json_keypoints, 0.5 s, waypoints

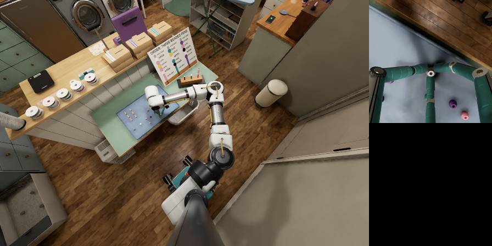R 582 -186 15, 0 0 -100, -2 100 0, 12, tips 0 -11 199, 10 6 199, -12 7 199. Base. Camera 128 -44 952, 27 -24 -93, -66 -75 0
{"arm": {"points": [582.2, -186.0, 135.3, 582.7, -201.9, 15.3, 582.0, -170.2, 15.3], "thumb": [0.0, -11.1, 199.1], "index": [10.3, 6.3, 198.9], "middle": [-11.7, 6.8, 199.0]}, "base": [0.0, 0.0, 0.000]}

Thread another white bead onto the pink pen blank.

{"arm": {"points": [582.8, -188.6, 145.3, 582.7, -198.9, 25.3, 582.3, -178.9, 25.3], "thumb": [0.0, -5.6, 197.5], "index": [3.7, 2.5, 196.9], "middle": [-4.5, 3.0, 197.0]}, "base": [-0.3, -0.4, 0.000]}
